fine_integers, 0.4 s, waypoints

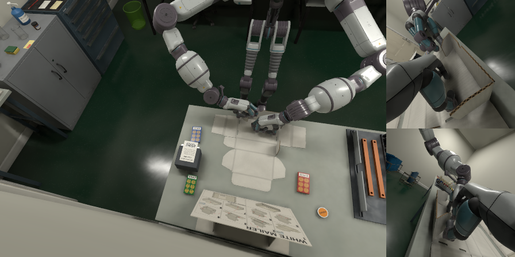R 654 -53 61, 16 52 -84, 11 83 54, 26, tips 24 26 133, 25 91 135, 9 54 93. L 707 39 1, 24 -1 -97, 1 100 -1, 22, tips 23 -29 132, 25 -88 132, 8 -54 91. Base. Camera 1284 -102 1094, -43 -21 -88, -24 96 -12
65390,-5307,6103,2255,28920,8415,2603,2432,2614,13344,2469,9076,13495,855,5438,9312,70731,3877,117,163,28969,-174,2198,2343,-2892,13151,2535,-8824,13206,837,-5435,9121,0,0,0

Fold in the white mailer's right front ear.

63967,-3680,5280,531,29444,8541,2558,2434,2624,13242,2467,9081,13490,856,5440,9323,70565,4194,-1563,265,28973,-50,2517,2437,-2711,13356,2527,-8975,13520,839,-5437,9135,-8,-6,-3
